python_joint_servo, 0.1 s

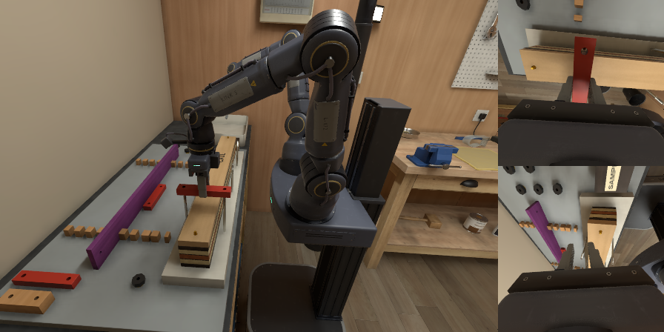R joints 28 9 -5 96 13 66 48, 417 -377 251, 24 40 -89, -97 0 -26, 27. L joints 4 13 12 112 -26 61 21, 388 220 209, -1 0 -100, 0 -100 0, 30. Torso joints 585. Base. Camera 255 778 590, 2 -88 -47, -100 -4 4
right.servo_j([0.488, 0.163, -0.080, 1.671, 0.220, 1.146, 0.838])
right.gripper.move(0.027)
left.servo_j([0.075, 0.225, 0.208, 1.953, -0.447, 1.073, 0.366])
left.gripper.move(0.030)
torso.move(0.585)
base.move(0.000, 0.000, 0.000)

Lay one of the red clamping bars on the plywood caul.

right.servo_j([0.487, 0.162, -0.080, 1.671, 0.219, 1.145, 0.838])
left.servo_j([0.075, 0.243, 0.203, 1.962, -0.457, 1.049, 0.376])
left.gripper.move(0.000)
